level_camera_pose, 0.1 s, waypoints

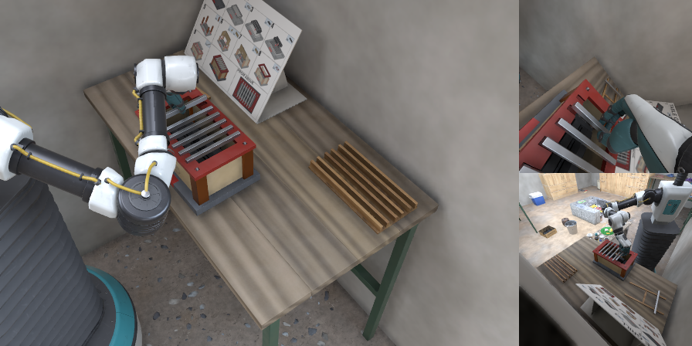R -203 903 1004, 20 97 16, -61 0 79, 5, tips 15 36 124, 23 56 125, 5 56 125, -10 43 56, -22 42 51. Base. Camera 1071, 0 76 65, 100 0 0
R449726501520597516439500579005t500500500i500500500m500500500r500500500l500500500 B500500500

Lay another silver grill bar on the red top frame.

R449727501517597517438498578000t501519493i498490496m500491496r500499500
